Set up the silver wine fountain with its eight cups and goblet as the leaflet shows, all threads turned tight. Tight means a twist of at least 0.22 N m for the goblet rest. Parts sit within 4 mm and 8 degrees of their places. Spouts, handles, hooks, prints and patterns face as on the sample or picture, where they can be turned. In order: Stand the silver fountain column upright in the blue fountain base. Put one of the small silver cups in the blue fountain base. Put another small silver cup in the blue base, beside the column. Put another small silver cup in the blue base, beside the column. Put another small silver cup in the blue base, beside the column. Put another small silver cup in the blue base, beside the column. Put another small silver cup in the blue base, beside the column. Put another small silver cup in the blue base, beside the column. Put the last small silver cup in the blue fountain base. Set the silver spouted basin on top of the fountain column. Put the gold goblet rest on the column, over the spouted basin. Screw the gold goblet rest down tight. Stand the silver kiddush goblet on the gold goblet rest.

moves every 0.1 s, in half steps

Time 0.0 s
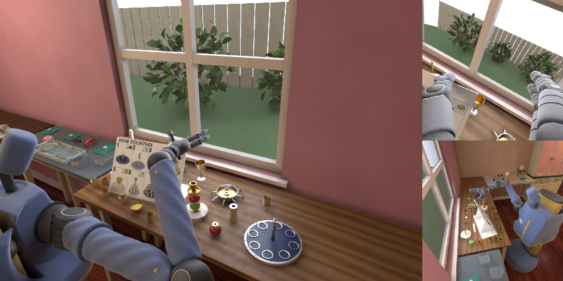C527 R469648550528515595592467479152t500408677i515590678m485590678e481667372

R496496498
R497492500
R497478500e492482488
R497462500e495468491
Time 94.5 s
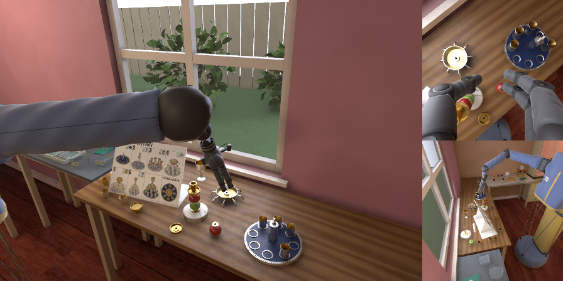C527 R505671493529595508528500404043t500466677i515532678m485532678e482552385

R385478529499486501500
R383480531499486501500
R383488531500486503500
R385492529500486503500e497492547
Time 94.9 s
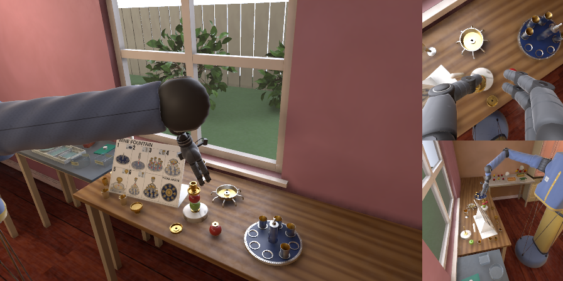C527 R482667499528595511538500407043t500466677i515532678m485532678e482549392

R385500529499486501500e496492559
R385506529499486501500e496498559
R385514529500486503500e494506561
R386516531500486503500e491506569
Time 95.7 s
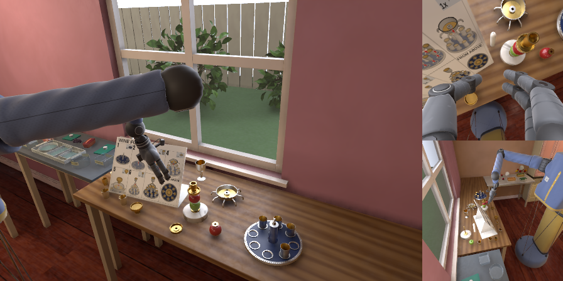C527 R436675513524596515556499417043t500466677i515532678m485532678e477550425

R393532533500484503500
R392534534500484503500
R392536534500484503500
R394536534500484503500e462528588
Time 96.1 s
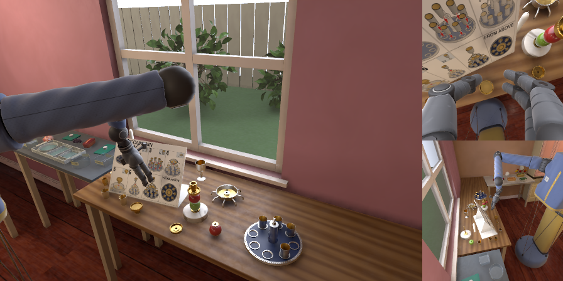C527 R414682520521596517565500424043t500466677i515532678m485532678e471555444

R394536534500484500500
R396538533500484500500
R400550528500486503500
R413558527500488503500
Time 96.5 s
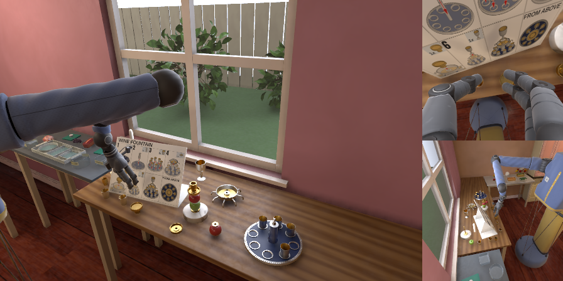C527 R393692527518596519573499432043t500466677i515532678m485532678e460562464

R434562518501490501500
R459556512
R482540504500498500500e490530512
R493522501
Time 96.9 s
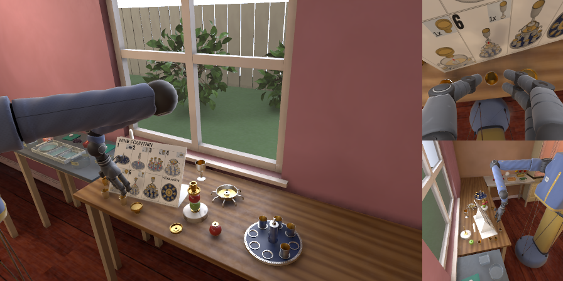C527 R383703530517597519576500435043t500466677i515532678m485532678e454571473

R496508498
R497504497
hold
hold
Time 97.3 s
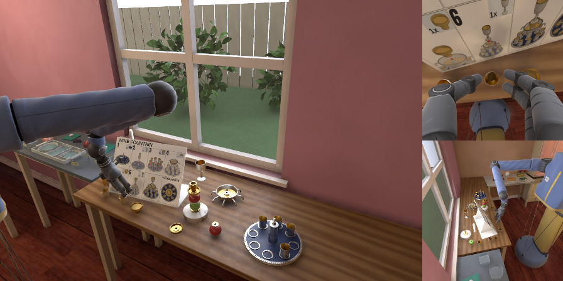C527 R383705530517597519576500435043t500466677i515532678m485532678e454572473

hold
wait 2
R499500499
hold
hold
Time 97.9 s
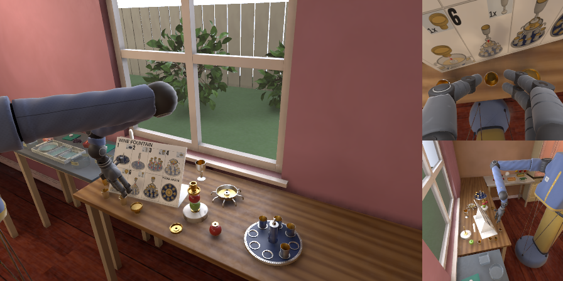C527 R383705530517597519576500435043t500466677i515532678m485532678e454572473

hold
R496512498t500498500i500502500m500502500
R494530497501498501500
R494542497i500502500m500502500
R497540500
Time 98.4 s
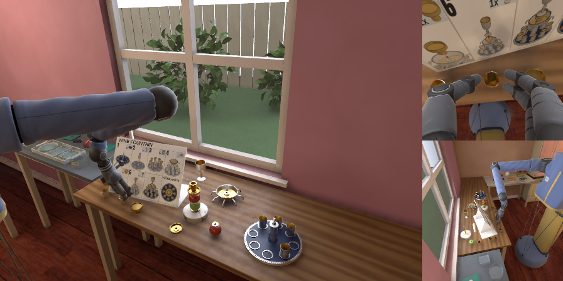C527 R383711530516597520577500436047t500465677i515534678m485534678e454577472

R496530498
R496518498501500499500
R497508500
hold
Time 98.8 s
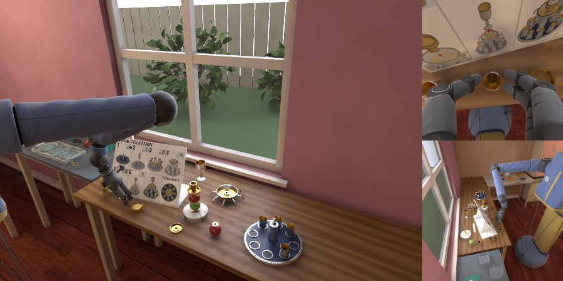C527 R383716530517597520577500436047t500464677i515534678m485534678e453581472

R499500499
R497498497
hold
hold
R497498500t500505500i500495500m500495500
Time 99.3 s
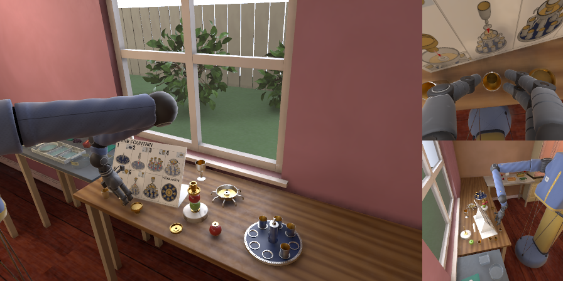C527 R383716530516596520577501436047t500464677i515534678m485534678e454581472

Rt500512500i500488500m500487500
Rt500505500i500496500m500496500
Rt500504499i500497499m500497499
Rt500504499i500497499m500497499
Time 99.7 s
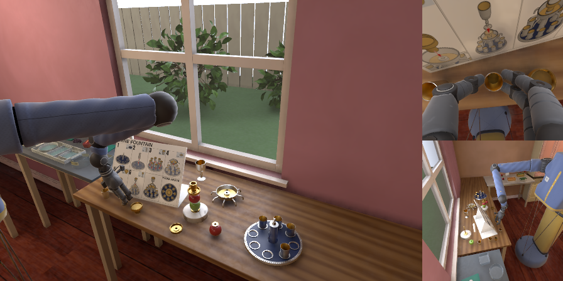C527 R383716530516597520577501436033t500472677i515528678m485527678e454581472

hold
Rt500504500i500496500m500496500
Rt500501500i500501500m500499500
Rt500502500i500499500
Rt500502499
Rt500503499i500497499m500497499
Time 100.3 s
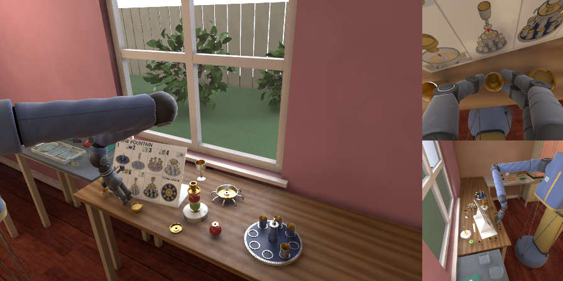C527 R383716530516597520577501436029t500474677i515526678m485526678e454581472

hold
hold
R499478499
R504458496
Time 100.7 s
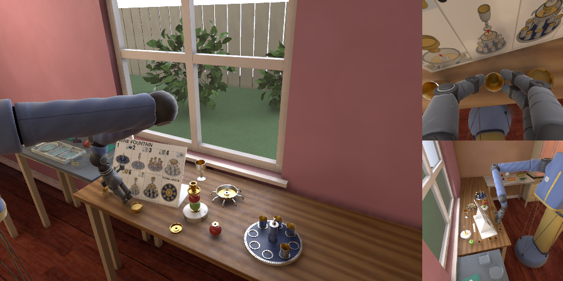C527 R383714530516596520577501436028t500474676i515525678m485525678e454580472

R524440485500502500500e523454472
R549434473
R570438461500504500500
R585450453499506499500
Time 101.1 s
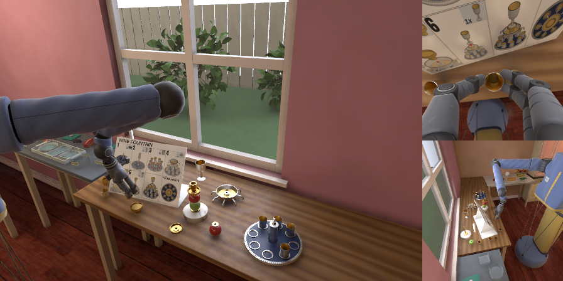C527 R395702524517596520575501434028t500474676i515525678m485525678e462570462

R593464450499506499500
R595474449500506500500e557474388
R596480447500504500500
R596480447499504499500
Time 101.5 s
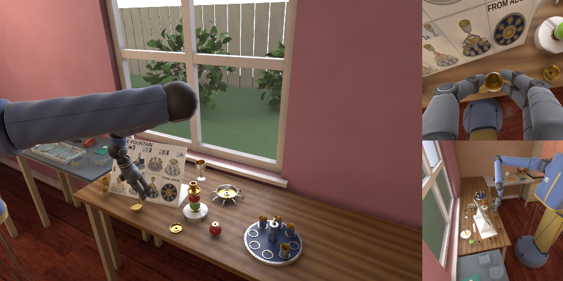C527 R415697513518596520573501432028t500474676i515525678m485525678e473564440

R598480449499506499500
R596484447500506497500e533488383
R596484447500506497500e527490383
R595484449501506499500e523492382
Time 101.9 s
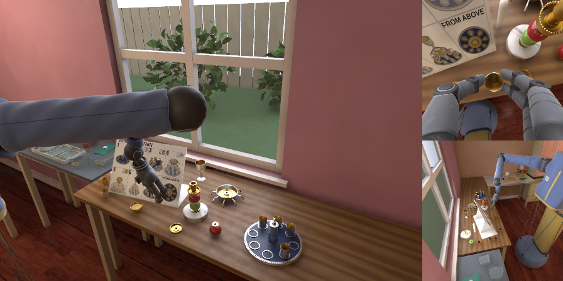C527 R434694503519596519570500429028t500474676i515525678m485525678e480561416

R595488446500506500500e516496377
R596484445500506500500e512494381
R596478447500506497500
R596482447
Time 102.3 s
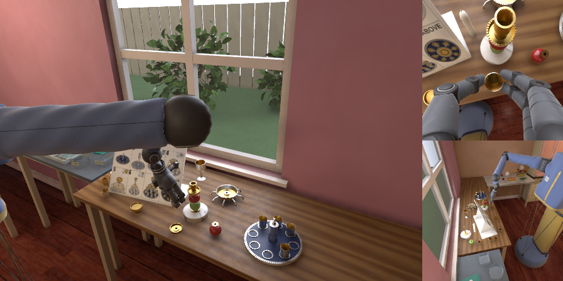C527 R454691492520596519567500426028t500474676i515525678m485525678e483560391

R596484450499504499500
R599484450500506500500e494500404
R597484452501508499500e492498414
R599484453500508497500e491502423
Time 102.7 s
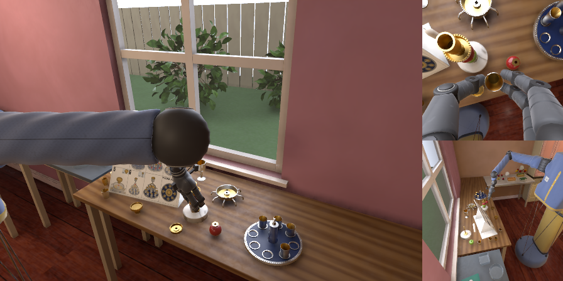C527 R478688480521596518564501423028t500474676i515525678m485525678e482559372

R600484455499508499500e490504435
R600486457499508499500e489504442
R602486459500508500500e491502453
R603484460499508499500
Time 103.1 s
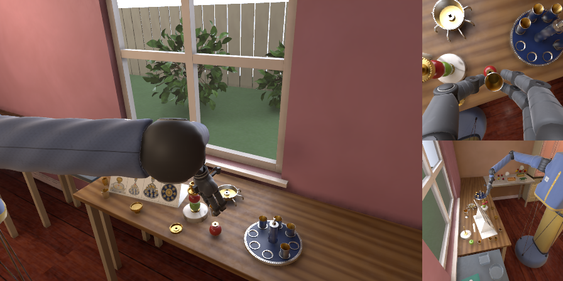C527 R500686471521596517560501420028t500474676i515525678m485525678e480560359

R603482460499508499500
R601484462499508499500
R602482459500508500500
R602480459500508500500e497498489
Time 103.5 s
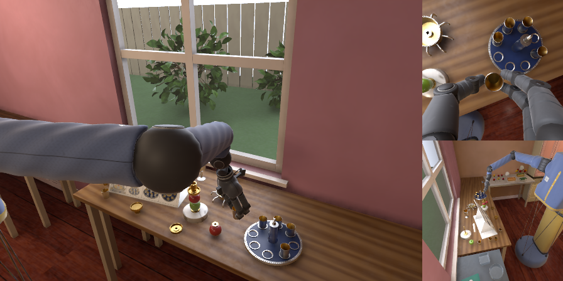C527 R522683463521597515555501417028t500474676i515525678m485525678e479560353

R600480457499508499500e499496496
R600482460500510497500e501496504
R601488462500510497500
R604490465499508499500t500503499i500499500
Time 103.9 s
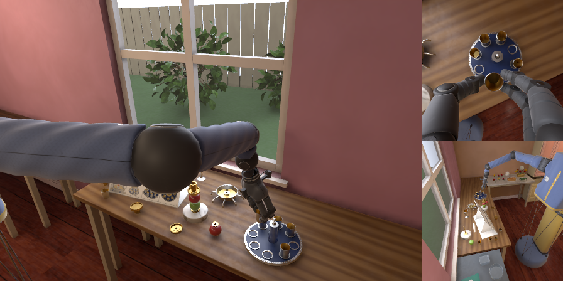C527 R544681455522597513550501413028t500474676i515525678m485525678e478559352

R604500470499508499500
R604512479500510497500
R599530491500510497500
R591548500499508499500
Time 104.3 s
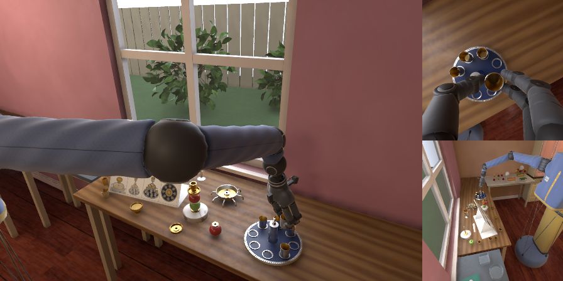C527 R566686451522597512544501410028t500475676i515526678m485525678e480561361

R571570508500506497500e514530594
R548584510
R521578508
R503566503
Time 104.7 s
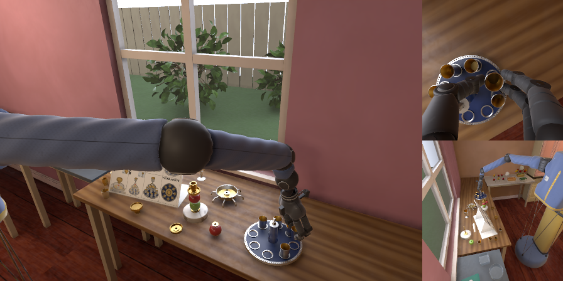C527 R576703452523597511542500409028t500475676i515526678m485525678e482567377

R496542501500502497500
R494522500
R496506501
hold
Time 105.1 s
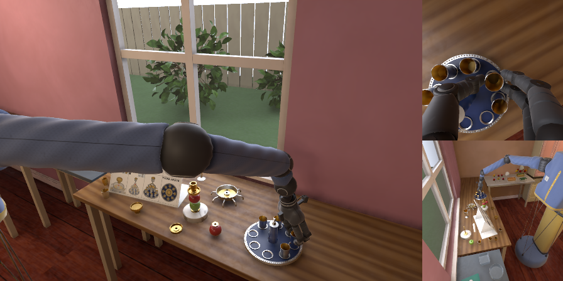C527 R576707452524597511541500409028t500475676i515526678m485525678e482570379

R496498501
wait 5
R496494498
hold
R496494498
hold
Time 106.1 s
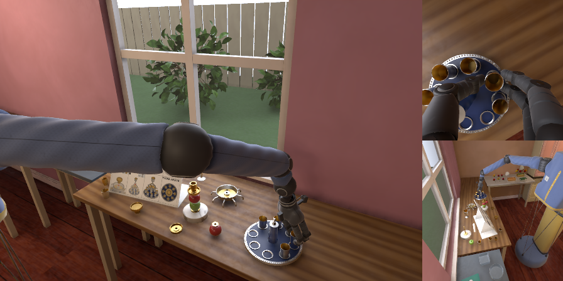C527 R575708452524597511542500409028t500475676i515526678m485525678e482570379

hold
R496508498499498501500
R496520498
R497520500
R499512499
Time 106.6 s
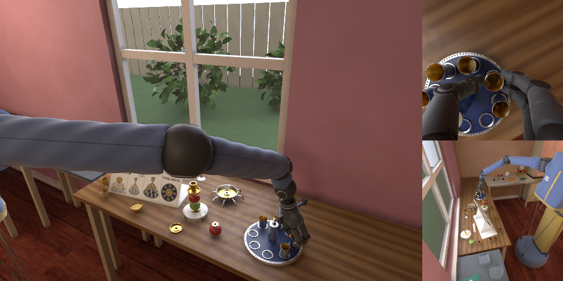C527 R575711453523597510542500409028t500475676i515526678m485525678e482572381

R496506498
hold
R496496498500500500500
hold
hold
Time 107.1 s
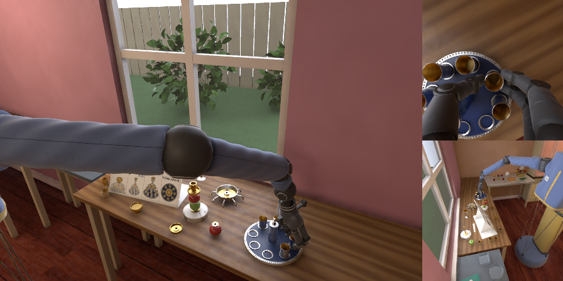C527 R575713452523597510542500409028t500475676i515526678m485525678e482573382

hold
Rt500502500i500499500m500499500
Rt500499500i500499500m500499500
Rt500498500i500502500m500502500
Rt500497500i500503500m500503500
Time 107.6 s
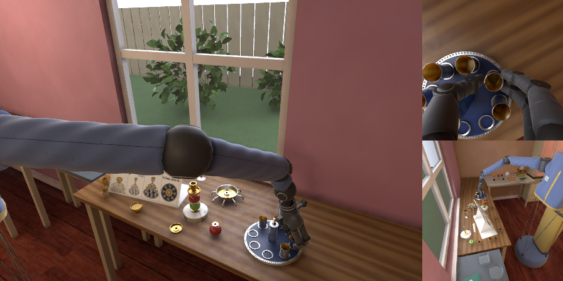C527 R575713452523597510542500409031t500473677i515526678m485526678e482573382

Rt500496500i500505500m500504500
Rt500494500i500505500m500505500
Ri500504500m500504500
Rm500503500
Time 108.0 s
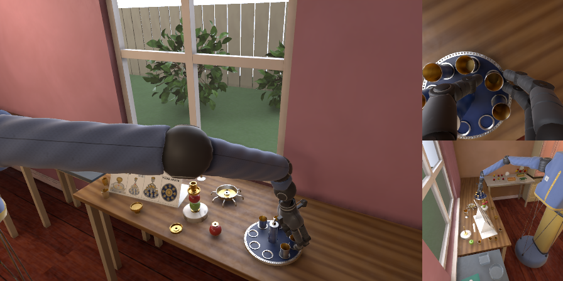C527 R575713452523597510542500409042t500467677i515532678m485532678e482573382

hold
Rt500499500
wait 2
R497478500
R497462500
R494446503
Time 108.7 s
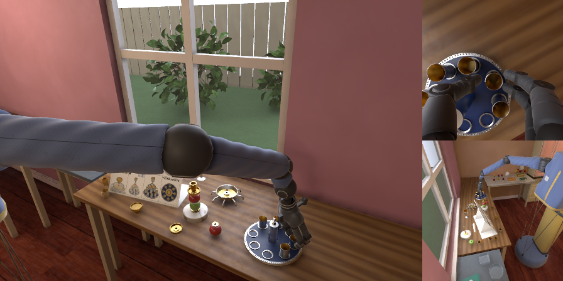C527 R575709453523597510542500409044t500466677i515532678m485532678e483571380

R489438505500498500500
R477424519499494501500
R461416532498492504500
R444418540497488506500
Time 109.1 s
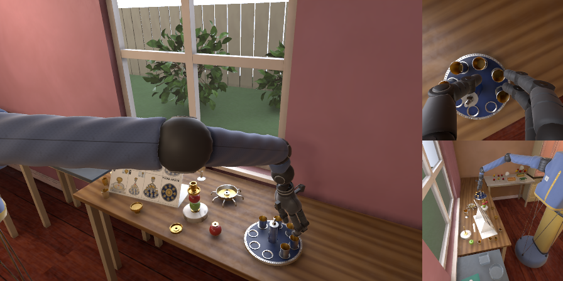C527 R571695456522597511546500411044t500466677i515532678m485532678e482565376

R431426541497486506500e499464501
R417436543497484506500
R408444546496484507500
R400452545496482507500
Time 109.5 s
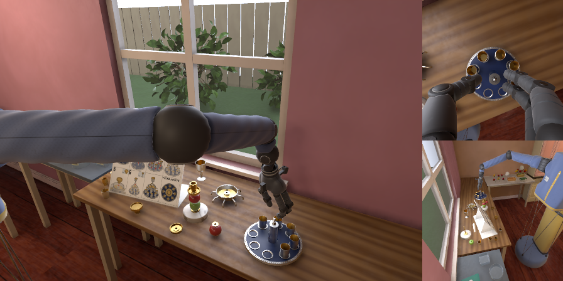C527 R555682465518598511555500416044t500466677i515532678m485532678e482557372

R398460547496482507500
R397466548496482507500
R395468552496484507500e502486528
R394472551496484507500e502484531
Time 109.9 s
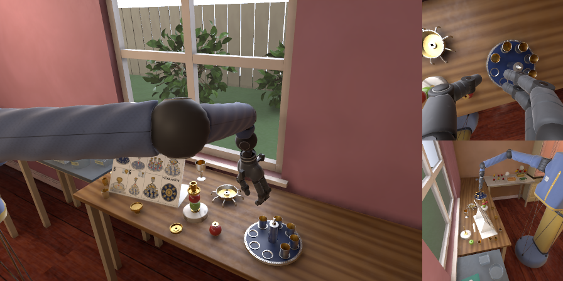C527 R535675475513599511565500424044t500466677i515532678m485532678e482554373

R393474549496484504500e502484534
R393476549496482504500
R393478549497482506500
R394480551497484506500
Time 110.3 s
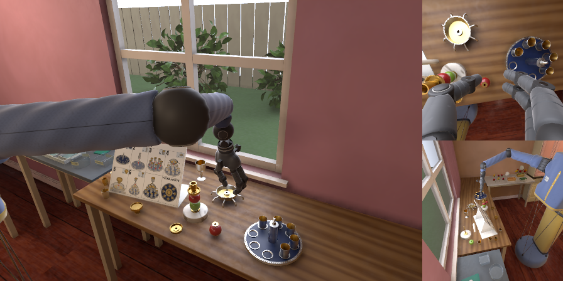C527 R516670484510599509573499431044t500466677i515532678m485532678e482550378

R393484549497484506500e500486547
R393486549498484504500
R393486547497484503500
R391488545497484503500
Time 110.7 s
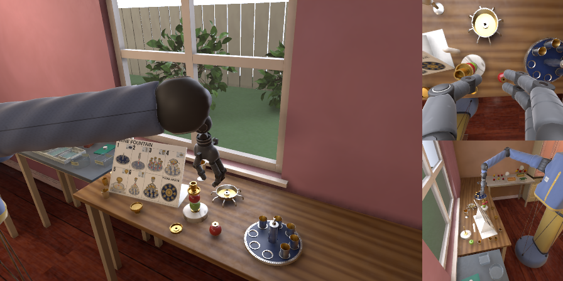C527 R491667496507599508581499441044t500466677i515532678m485532678e482548387

R388490545496482504500
R391494545496482504500e497490564
R391494545497484503500e494486569
R391496545497484503500
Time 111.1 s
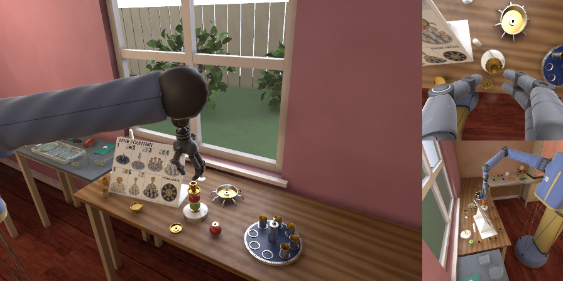C527 R469666506505600506588499452044t500466677i515532678m485532678e481545400

R391498545497482503500
R391502545497482503500
R391504548500482503500e485498577
R393506549500484503500
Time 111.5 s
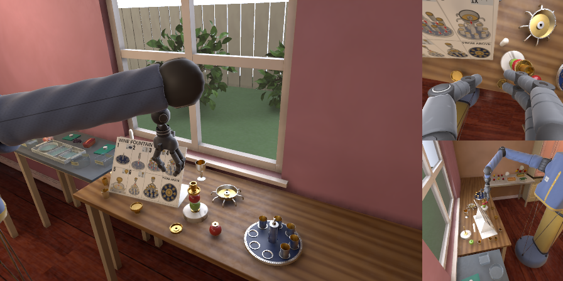C527 R447667515503600505593499463044t500466677i515532678m485532678e478544417

R393506547499482501500
R394508548499482501500
R394508551499482501500e469504593
R393510549499484501500e465504594
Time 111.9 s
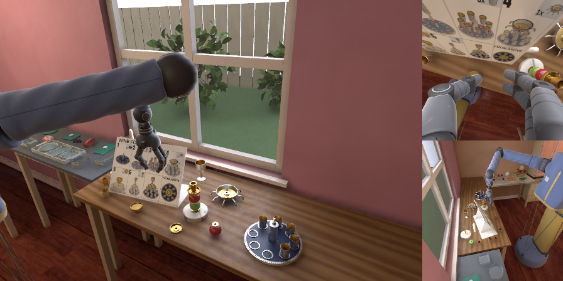C527 R425669526501600504597500476044t500466677i515532678m485532678e473544436

R393510549499482501500e462506591
R393510547499482501500
R394508545499482501500
R391508545499484501500
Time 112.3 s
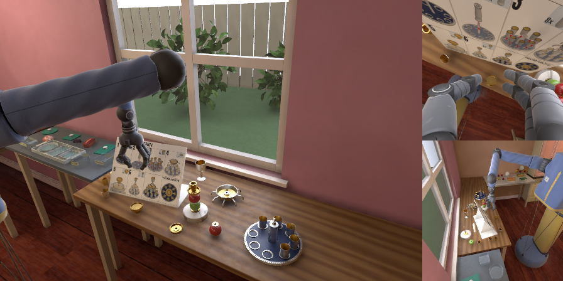C527 R403672536501600502599500488044t500466677i515532678m485532678e463545457

R390508544499484501500e444506589
R389504539497482500500e441508589
R387502538499482499500e440510585
R387502538500484500500e434508582
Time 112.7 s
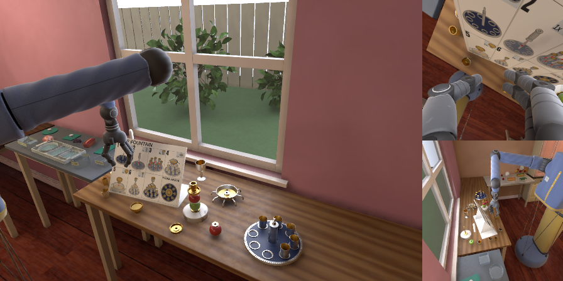C527 R380673545501600501600499501044t500466677i515532678m485532678e450546476

R390506538499484501500
R393504544497482500500
R394508548497482500500
R398514555497480500500
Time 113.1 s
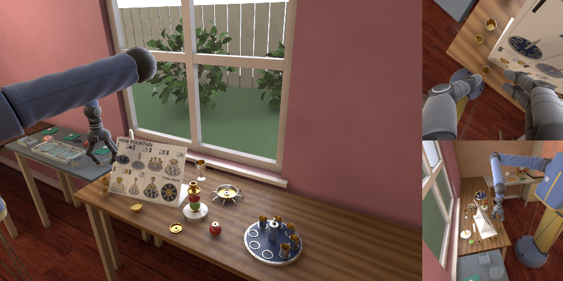C527 R358675554501600499599500513044t500466677i515532678m485532678e434548493

R405518563497480500500
R413524571497480500500
R424532580499480499500
R443540585496480498500
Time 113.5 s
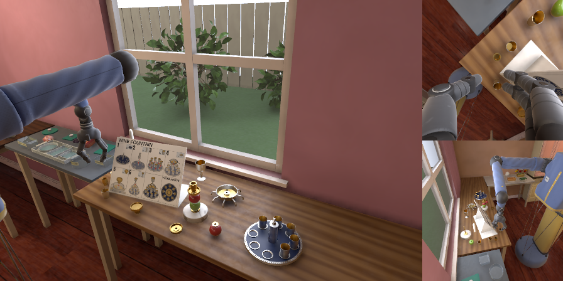C527 R340681569501600496596500528044t500466677i515532678m485532678e414552508

R461546584496482498500
R492550573494488497500
R524550560492492494500
R557550543489498494500
